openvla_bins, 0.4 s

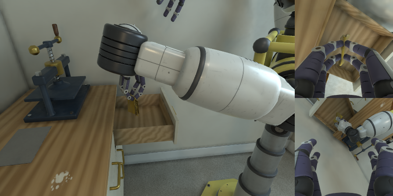R 87 -486 909, -55 77 31, -41 7 -91, 202, tips 29 -117 235, 29 116 235, -29 116 235, -29 -116 235. L -97 -20 1086, -5 84 53, 82 -27 50, 0, tips 30 14 235, 29 -12 236, -29 -17 234, -29 9 232. Camera 1350, -1 -89 -46

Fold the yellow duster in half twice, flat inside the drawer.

128 128 128 128 128 128 255 128 128 128 128 128 128 128 128 128 128 128 128 125 129 128 125 133 138 0 128 128 128 128 128 128 128 128 128 128 128 128
